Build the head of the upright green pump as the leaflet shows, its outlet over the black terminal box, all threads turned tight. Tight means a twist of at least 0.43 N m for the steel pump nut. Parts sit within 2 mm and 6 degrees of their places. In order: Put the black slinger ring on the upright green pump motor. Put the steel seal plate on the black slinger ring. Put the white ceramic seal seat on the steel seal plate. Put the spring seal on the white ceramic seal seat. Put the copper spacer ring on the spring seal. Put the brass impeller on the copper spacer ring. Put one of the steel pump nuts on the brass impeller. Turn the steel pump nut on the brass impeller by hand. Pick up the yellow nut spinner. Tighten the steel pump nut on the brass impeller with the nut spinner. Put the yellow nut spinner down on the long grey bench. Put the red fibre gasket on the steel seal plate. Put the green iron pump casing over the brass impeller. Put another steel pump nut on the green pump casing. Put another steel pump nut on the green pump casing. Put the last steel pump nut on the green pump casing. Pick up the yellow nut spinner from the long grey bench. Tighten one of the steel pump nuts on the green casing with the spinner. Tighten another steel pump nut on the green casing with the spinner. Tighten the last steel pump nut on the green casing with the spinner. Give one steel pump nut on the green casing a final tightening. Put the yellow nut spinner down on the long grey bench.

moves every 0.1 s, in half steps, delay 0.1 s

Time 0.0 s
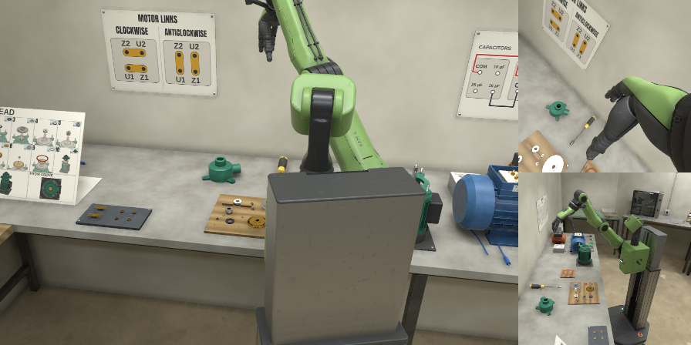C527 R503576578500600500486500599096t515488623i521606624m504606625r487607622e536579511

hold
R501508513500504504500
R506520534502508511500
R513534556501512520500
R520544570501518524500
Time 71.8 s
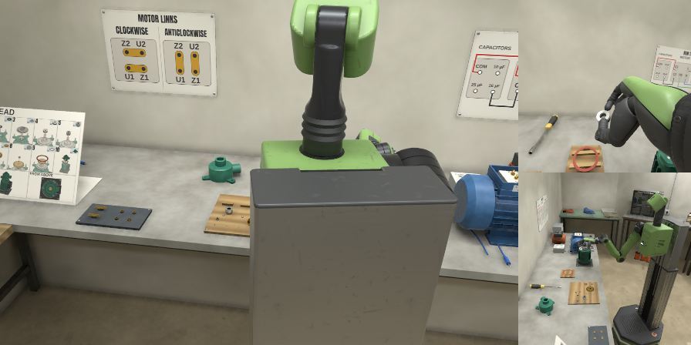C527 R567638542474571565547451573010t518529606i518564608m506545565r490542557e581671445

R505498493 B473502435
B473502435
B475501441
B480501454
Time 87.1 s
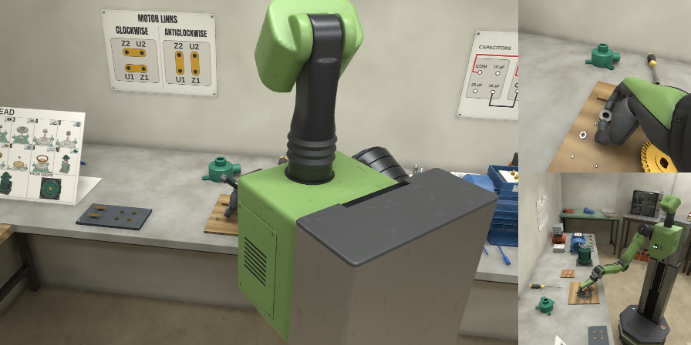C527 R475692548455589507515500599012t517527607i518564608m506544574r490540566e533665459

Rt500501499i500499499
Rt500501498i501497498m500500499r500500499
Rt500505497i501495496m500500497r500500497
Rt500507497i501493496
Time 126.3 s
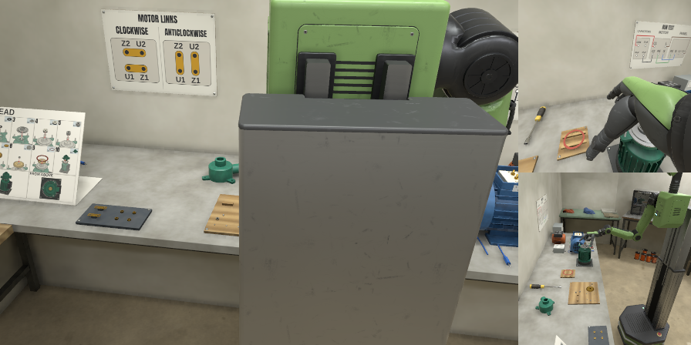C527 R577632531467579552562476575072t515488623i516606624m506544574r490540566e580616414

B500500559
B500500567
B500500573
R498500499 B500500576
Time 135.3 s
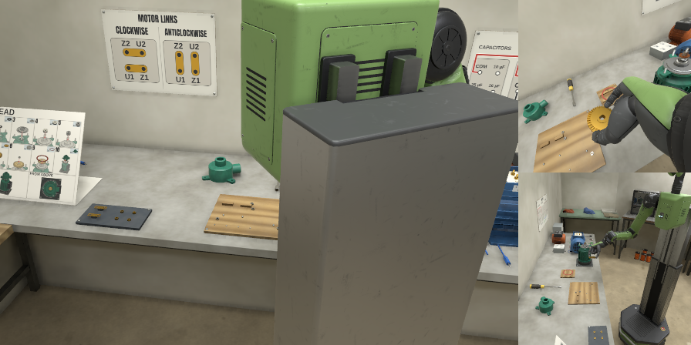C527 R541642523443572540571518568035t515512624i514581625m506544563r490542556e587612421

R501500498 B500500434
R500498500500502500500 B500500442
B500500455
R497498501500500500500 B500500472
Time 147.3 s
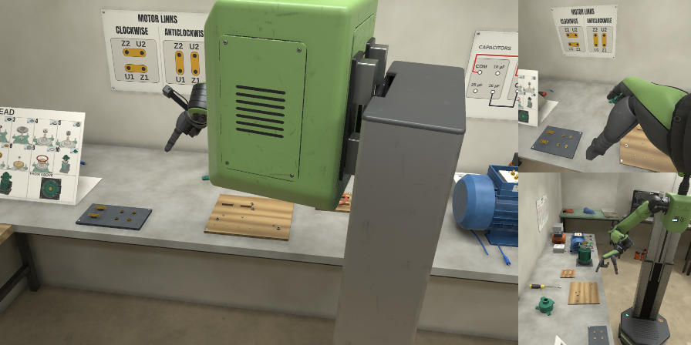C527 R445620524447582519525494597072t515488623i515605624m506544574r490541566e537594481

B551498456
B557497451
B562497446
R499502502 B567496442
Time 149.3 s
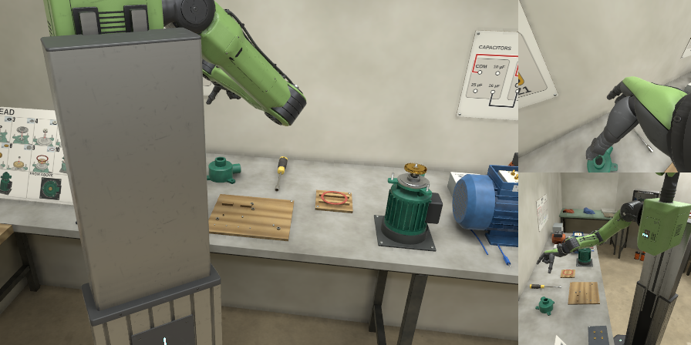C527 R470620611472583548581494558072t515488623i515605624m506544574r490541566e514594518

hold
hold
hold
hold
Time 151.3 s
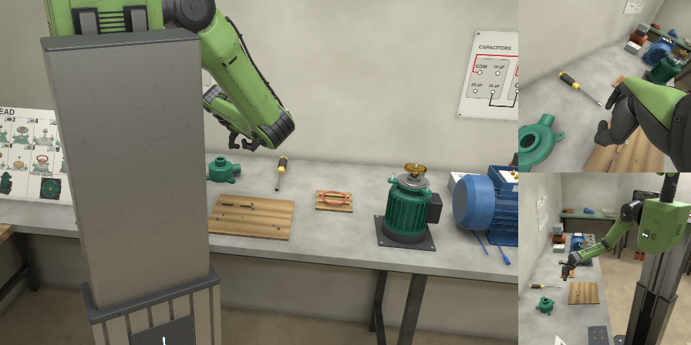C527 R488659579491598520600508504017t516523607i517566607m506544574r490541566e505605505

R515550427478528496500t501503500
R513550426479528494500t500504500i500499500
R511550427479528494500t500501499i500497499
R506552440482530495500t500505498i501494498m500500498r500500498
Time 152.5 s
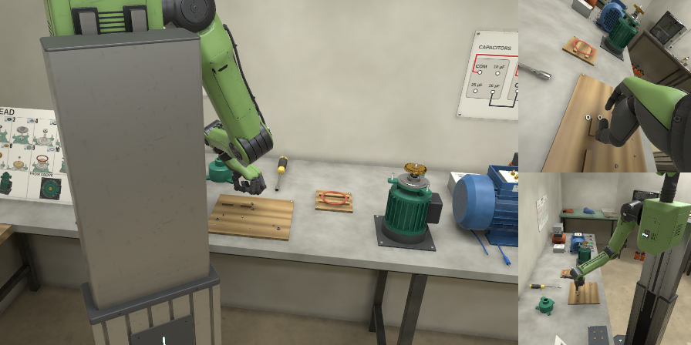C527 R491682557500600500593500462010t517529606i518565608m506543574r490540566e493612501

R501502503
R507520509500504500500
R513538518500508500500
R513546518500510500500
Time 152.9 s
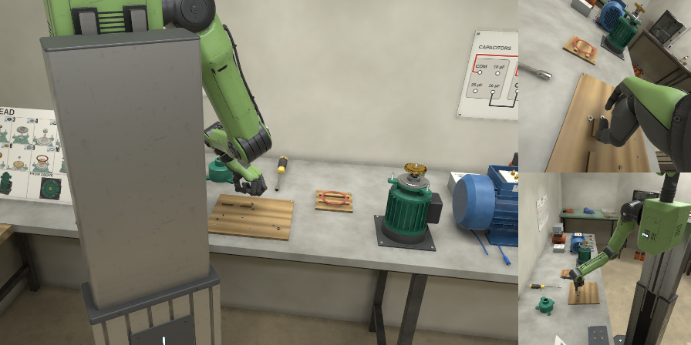C527 R492685558500600500592500460010t517529606i518565608m506543574r490540566e492612502

R510544512500510500500
R504536506500510500500
R501526503500508500500
R500514500500506500500
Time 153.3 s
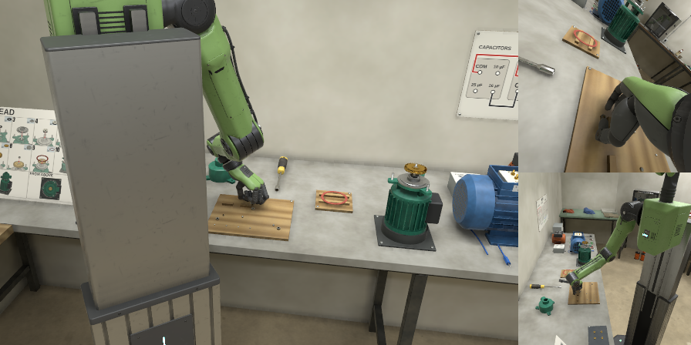C527 R494694561500600499589500454010t517529606i518565608m506543574r490540566e487613508

hold
R501500498
R501500498
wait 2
Rt500505500i500495500
hold
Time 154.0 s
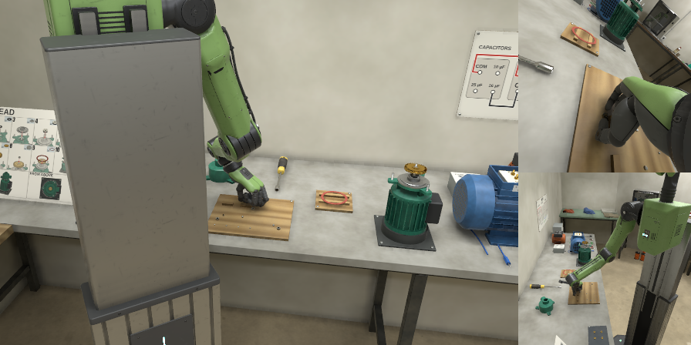C527 R494695561500600500588500452010t517529606i518565608m506543574r490540566e486613509

hold
Ri501495500
hold
Rt500501500i500495500
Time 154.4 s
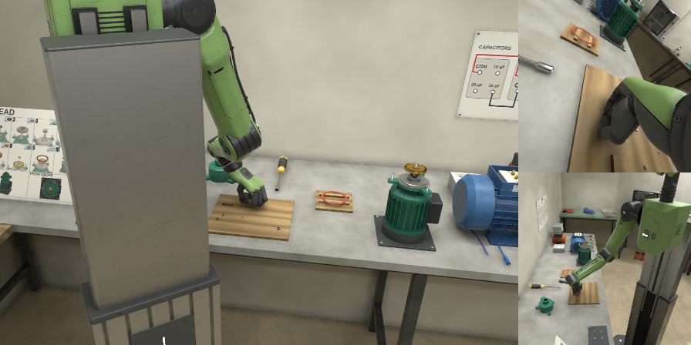C527 R494695561500600500588500452002t517534606i518560608m506543574r490540566e486613509

Rt500502500i500495500
Rt501500500i500499500
Rt501501498i501498498
R500502500t501503498i501497498m500500497r500500497
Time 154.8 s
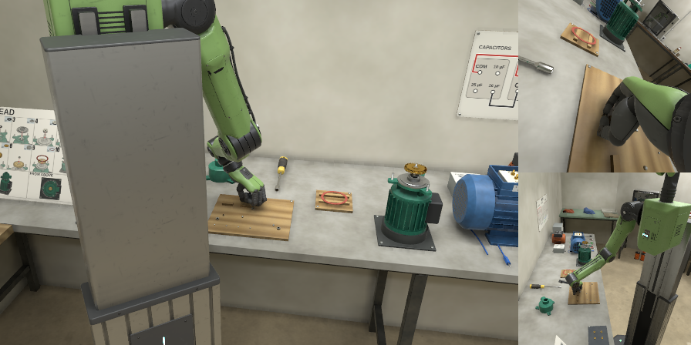C527 R494695561500600500588500452000t517535607i518556608m506543574r490540566e486613509

R500502500
Rt500504499i500496499m500500497r500500497
R500502500i500496498m500500497r500500497
Ri501495498m500500497
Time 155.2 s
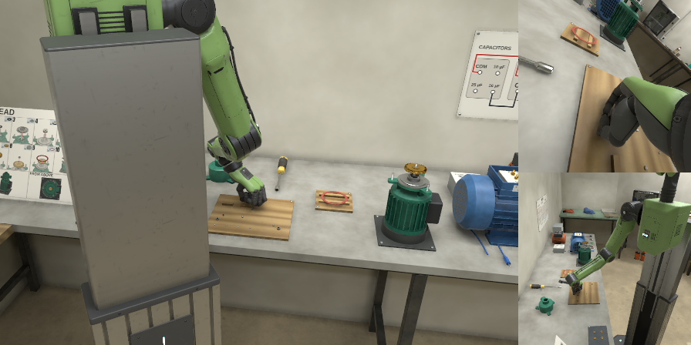C527 R494695561500600500588500452000t518535606i519556608m506543571r490540563e486613509

Rt500505498m500500497r500500497
hold
Rm500500497r500501497
hold
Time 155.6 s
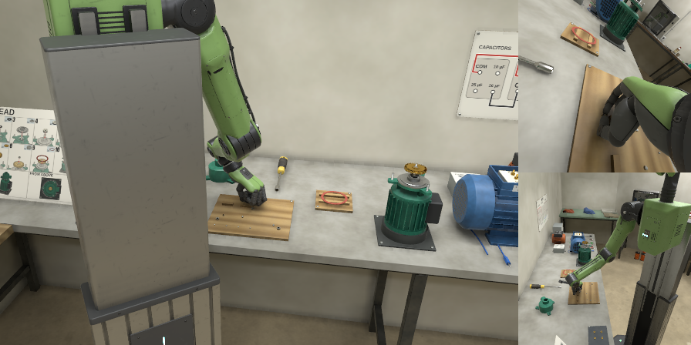C527 R494695561500600500588500452000t518535606i519555608m506544567r490541559e486613510

Ri500495497m500500497r500501498
R500498500500498500500
R500492500500496500500m500501498r500501499
R502482501500494500500
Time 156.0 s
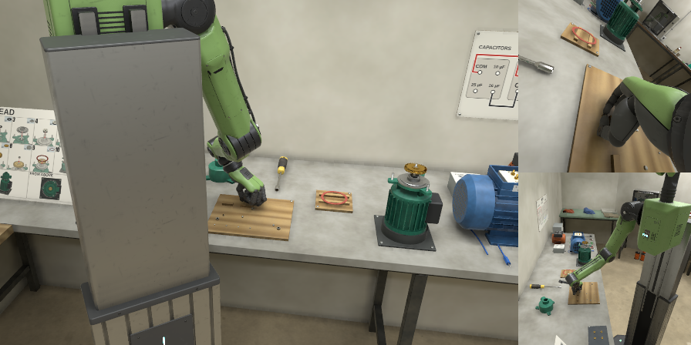C527 R494695561500600500588500453000t517535606i519555608m507544564r490542557e487613509

R500472500502490501500
R499466502502488501500
R501460503502486501500
R502456516504486500500
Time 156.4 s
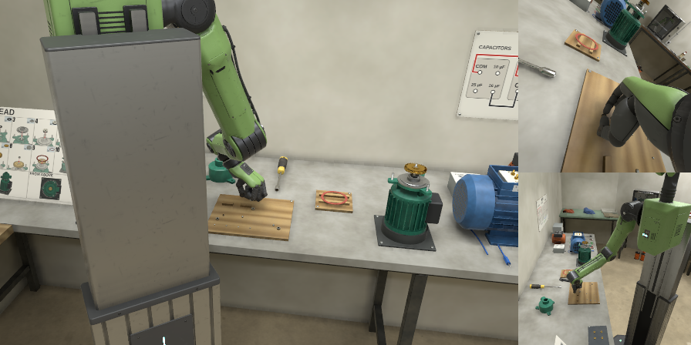C527 R494690561500600500591500458000t517535606i519555608m506545563r490543556e490613506

R505458532511486500500
R504460546516486502500
R505458555519486501500
R502454561523486502500
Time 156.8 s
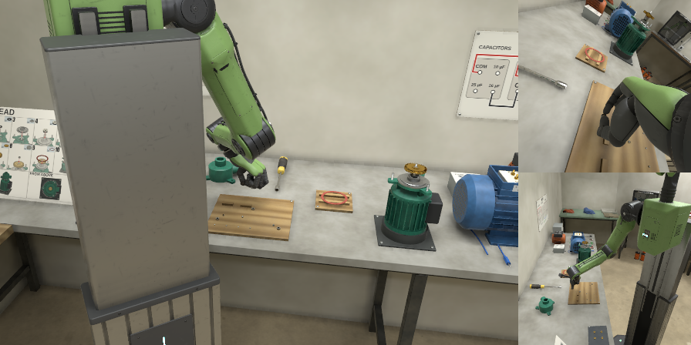C527 R495681567499600507595503468000t517535606i519555608m506545563r490543556e495611505

R503450565525486503500
R500444568527484502500
R497438574527482502500
R494434573527482502500
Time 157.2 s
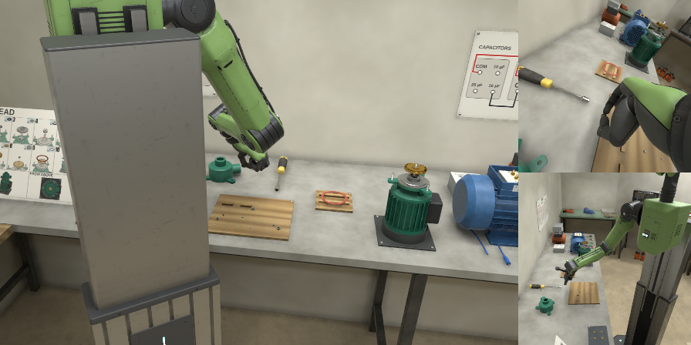C527 R495670581496597524597509479000t517535606i519555608m506545563r490543556e500607508

R490428571529480503500
R486430563527480502500
R486434553525482503500
R488452536518488503500
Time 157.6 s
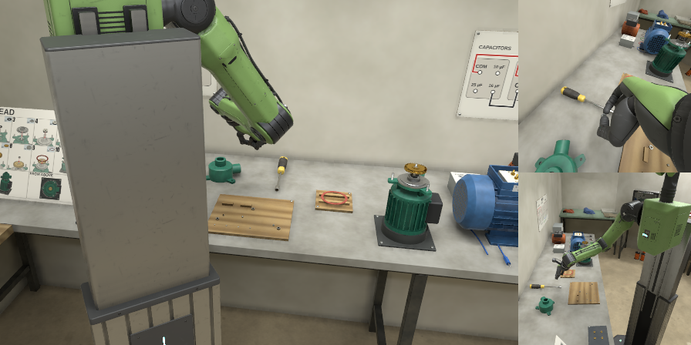C527 R493656597490590542599513496000t517535606i519555608m506545563r490543556e506603512

R494476517508494501500
hold
hold
hold
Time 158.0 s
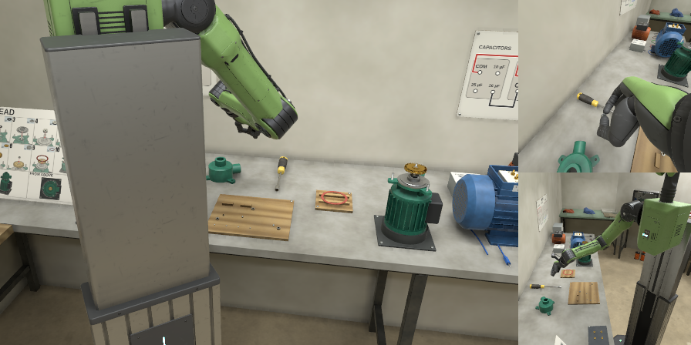C527 R491649602487587548599514502000t517535606i519555608m506545563r490543556e508601513

B500500498
B500500491
B500500479
R503500499 B499500466
R503500497 B499500455
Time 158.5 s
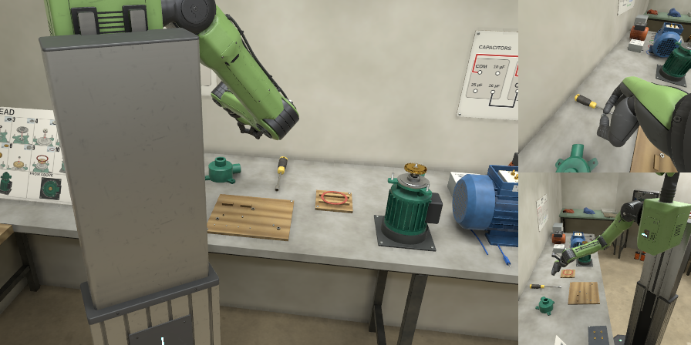C527 R494649600488587548599514500000t517535606i519555608m506545563r490543556e509601512

B500500446
B500500438
R500500500 B499500432
R500500500 B499500426
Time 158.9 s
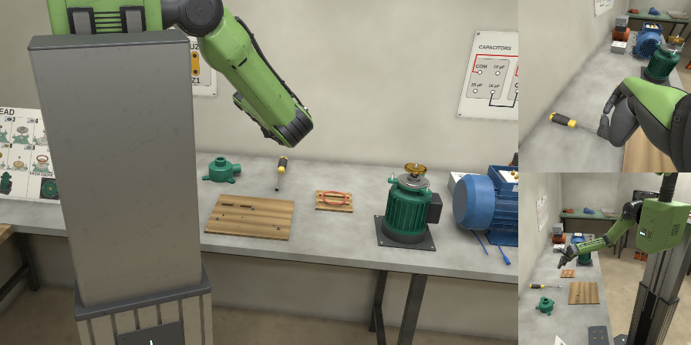C527 R516649589495587550598514485000t517535606i519555608m506545563r490543556e517601499

B500500421
B499500419
R501500498500500500500 B499500418
B499500418
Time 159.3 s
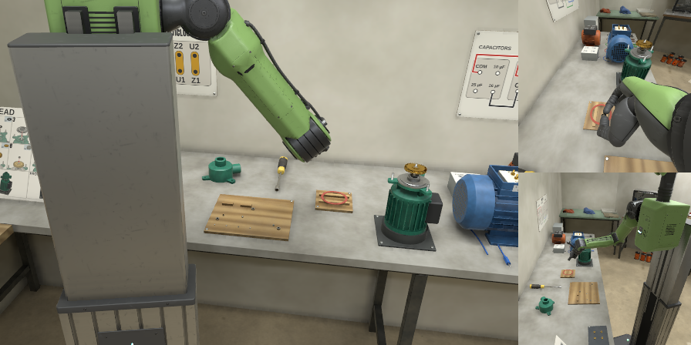C527 R544650566506587549592514464000t517535606i519555608m506545563r490543556e525601478

B499500420
B499500425
B499500430
B499499437
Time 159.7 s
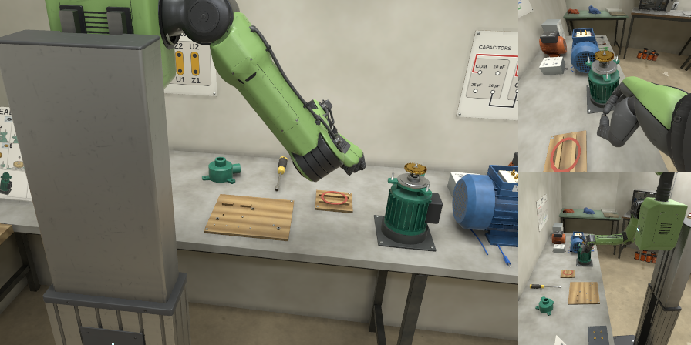C527 R566650537518587547581514443000t517535606i519555608m506545563r490543556e528601456

R499498502 B499499446
B499499454
B499499465
R499500502 B499499476
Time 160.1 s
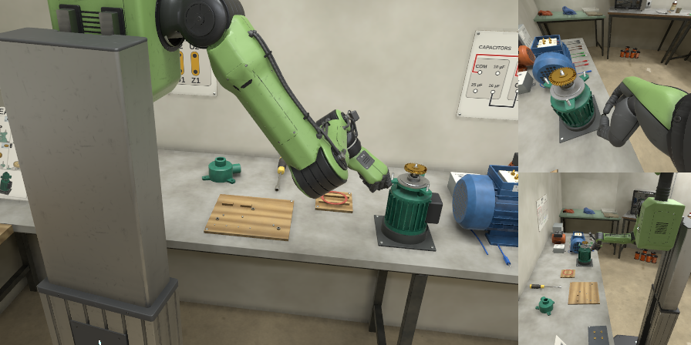C527 R578650514525587543571514431000t517535606i519555607m506545563r490543556e527601440

B499499488
R499500504
hold
R499498502
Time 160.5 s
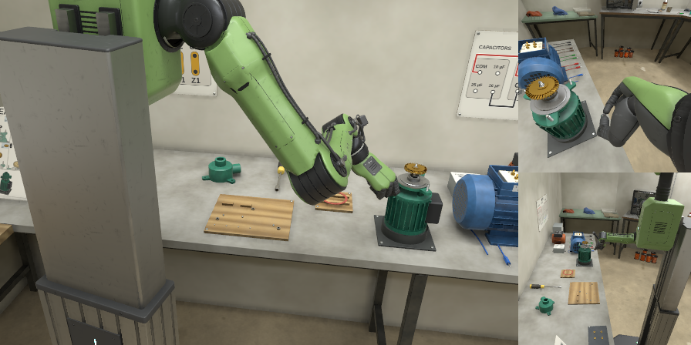C527 R580650507527587542568514428000t517535606i519555608m506545563r490543556e526601435

hold
hold
R503498503498498499500 B500500500
R520490514491492501500
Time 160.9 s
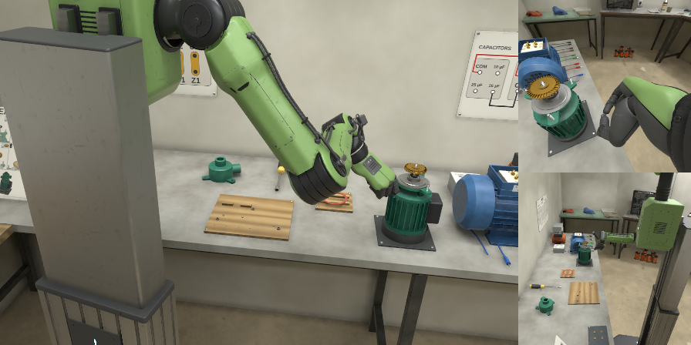C527 R580649507527587542568514428000t517535606i519555607m506545563r490543556e526601436

R541478528482484502500
R554468538476480501500
R558464539473476504500
R557458537472476506500
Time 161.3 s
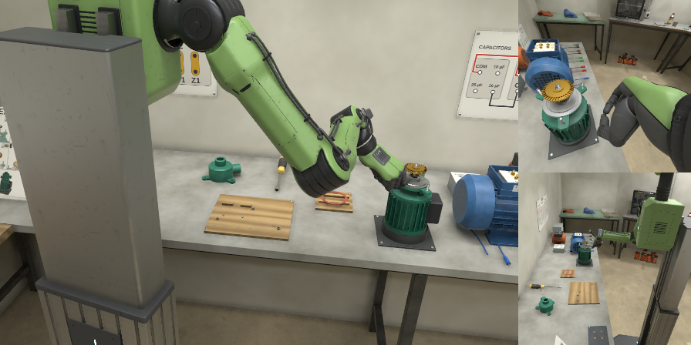C527 R588645513522592533576505435000t517535606i519555607m506545563r490543556e530600447

R554454533472476506500
R551450530474476507500
R547450529475474510500
R544448525474474512500
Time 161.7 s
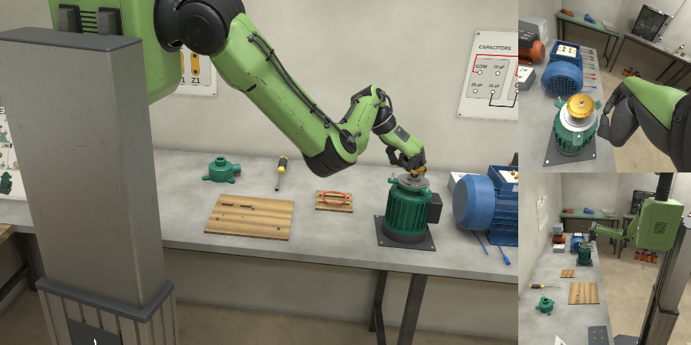C527 R598637519513597519585499447000t517535606i519555607m506545563r490543556e535597458

R538450523476474512500
R532472517481474510500
R523500513486476510500
R513530505492480505500
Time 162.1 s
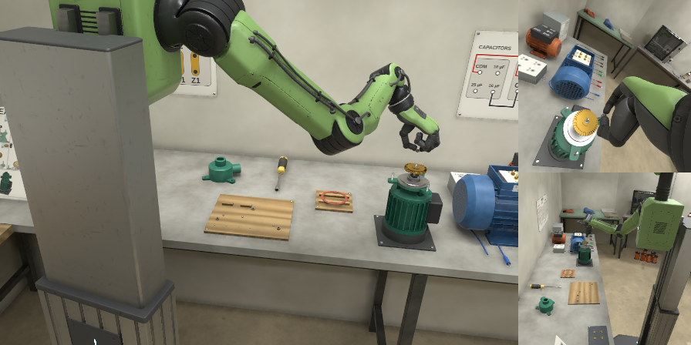C527 R606628523503600504593499464000t517535606i519555607m506545563r490543556e539590469

R506542502497486501500
R499534497
R498512499
hold
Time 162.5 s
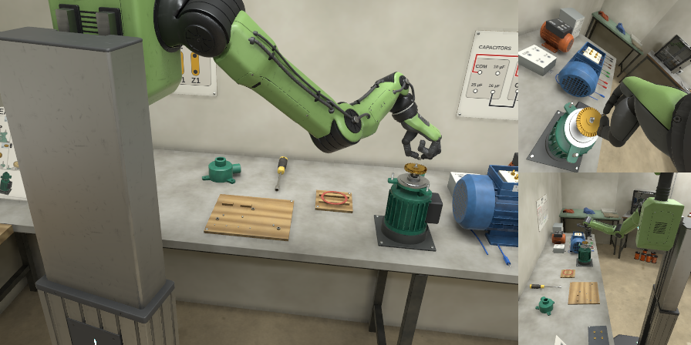C527 R608635524500600500597500474000t517535606i519555607m506545563r490543556e538591471

hold
hold
hold
R501506509500492500500
R502512516500486500500t500506497i501495498r500501499
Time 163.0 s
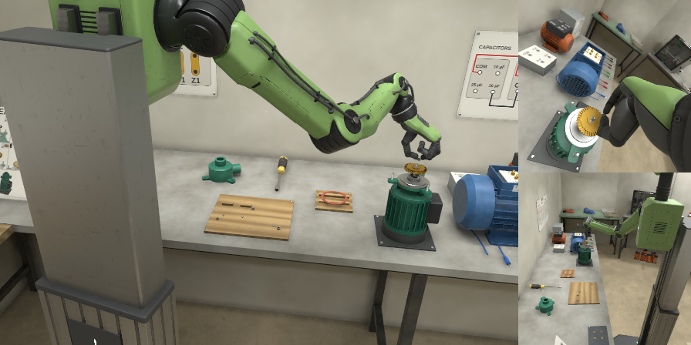C527 R607635524500600500597500474000t517535606i519555607m506545563r490543556e538591471

R501518515500486500500
R502520507500490500500
R499520502500494500500
R500516500
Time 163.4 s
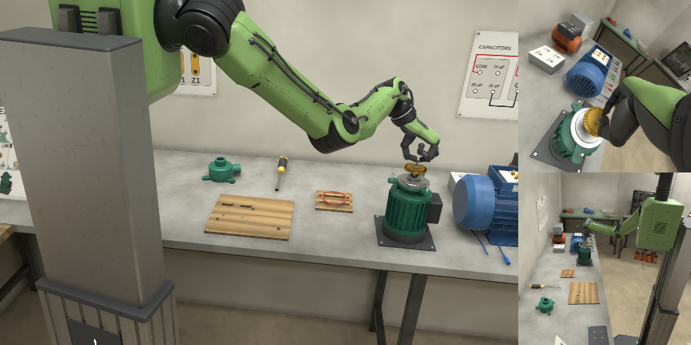C527 R608638526500600500598500482000t517535606i519555608m506545563r490543556e537592472

R498510499500498500500
hold
hold
hold
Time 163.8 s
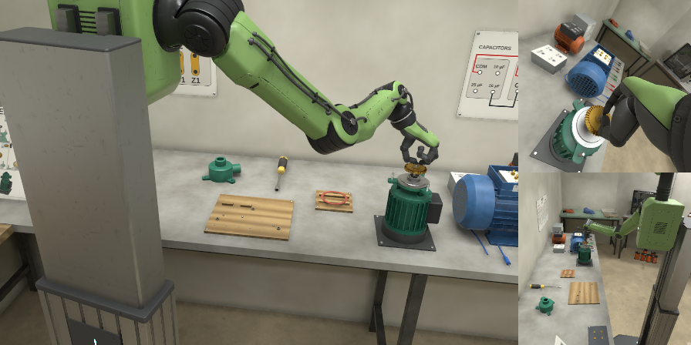C527 R608640526500600500599500484000t516536605i519556609m506545563r490544555e537592471

Rt501503499i501498499m500500501r500500501
Rt500498500i500504500m500500502r500499502
Rt499498500i501505500m500500503
Rt496498500i504503500m500500503r500499502
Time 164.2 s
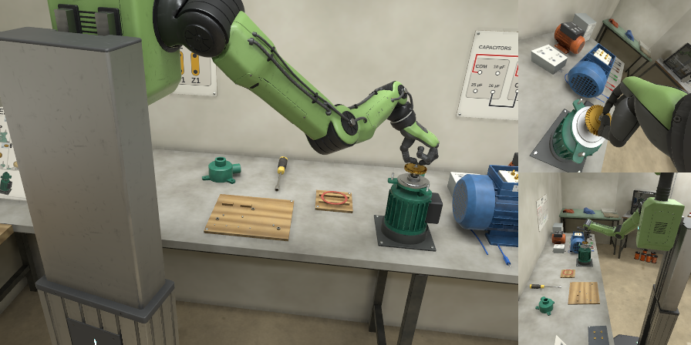C527 R608640526500600500599500484000t516536604i519557609m506545564r490543556e537592471

Rt493500500i507499500r500500502
Rt492501500i508496500m500500502r500500502
Rt494502501i504496500
Rt499504500i500495499m500500502r500500501
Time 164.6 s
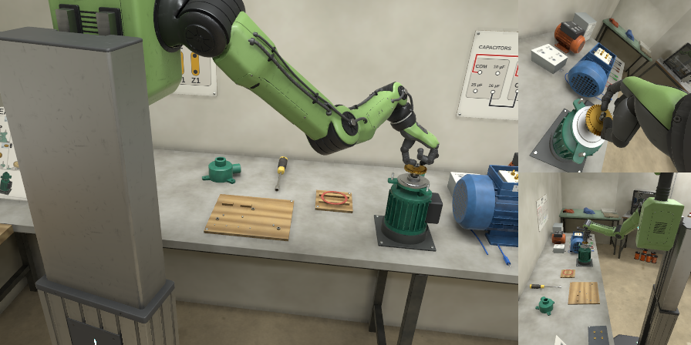C527 R608640526500600500599500484002t510535605i526559609m506544567r490543559e537592471

Rt503506499i496493498r500500501
Rt506507498i496493497
Rt505504499i496495498
Rr500500501
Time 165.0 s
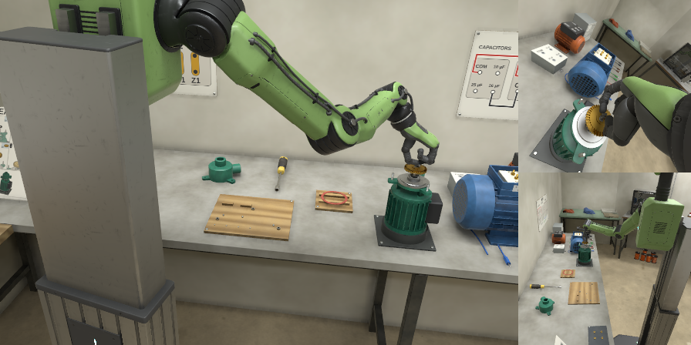C527 R608640527500600500599500484000t511541604i525553609m506544569r490542560e537592471

Rt503501500
Rt504501499i498496497m500500501
Ri497496497
Rt504501499
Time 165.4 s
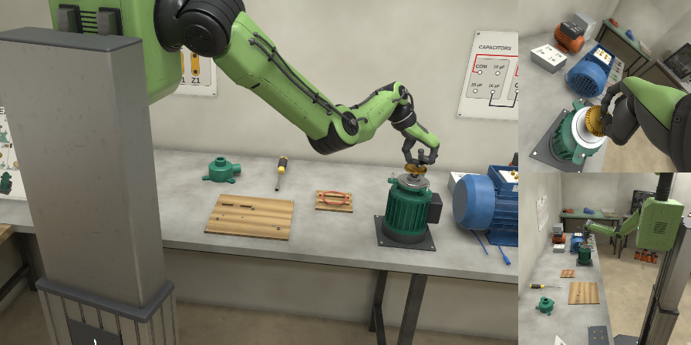C527 R608640526500600500599500484000t513541604i523554609m506544569r490542561e537592471

Rt504501498i498496497
Ri499496497
Rt503502499
Rt500496502i499502500
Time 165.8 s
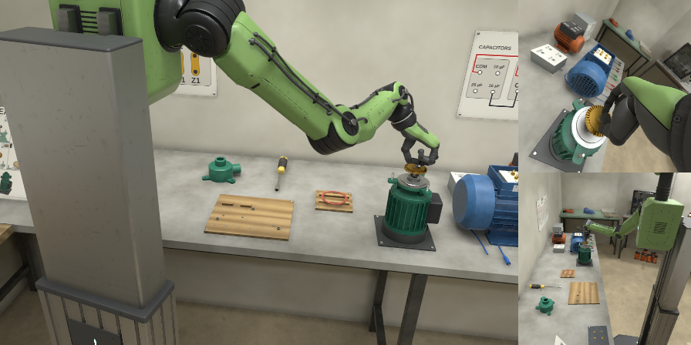C527 R608640526500600500599500484000t517540604i520555609m506544570r490542561e537592471

Rt500494502i499506500
Rt499493501i499507500
Rt497496500i502504500
Rt493499500i505500500
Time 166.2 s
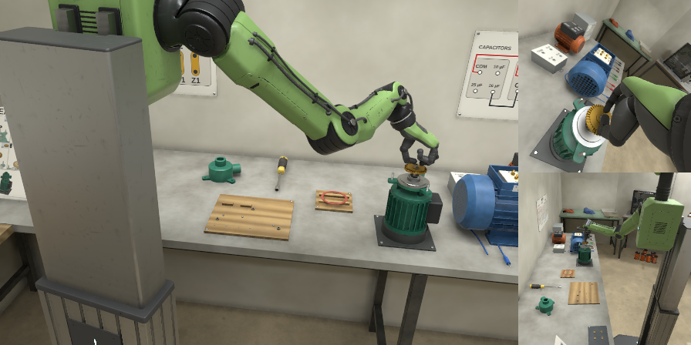C527 R608640526500600500599500484003t517534604i519560609m506544570r490542561e537592471

Rt491501501i508497500
Rt492502501i507496500
Rt496503500i503495500
Rt501505499i498494499
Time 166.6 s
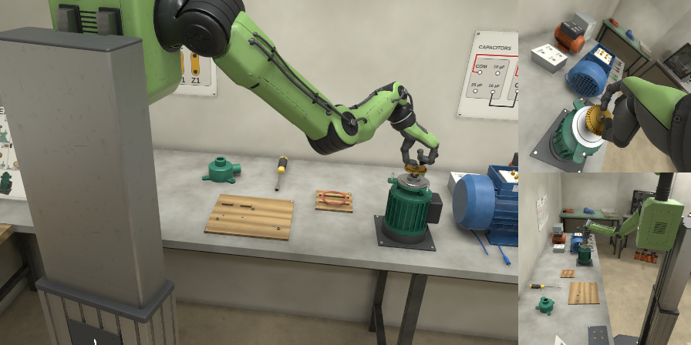C527 R608640526500600500599500484001t508535605i527558609m506544570r490542561e537592471

Rt505507498i495492497
Rt506505499i496494498
Ri498497499
Rt503501500
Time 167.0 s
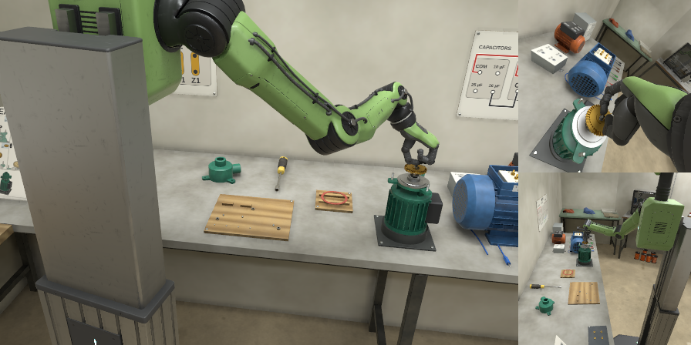C527 R608640526500600500599500484000t512541604i523550607m506544570r490542561e537592471

Ri498500499
Rt503500499
Ri498500499
Rt504500499i498499499
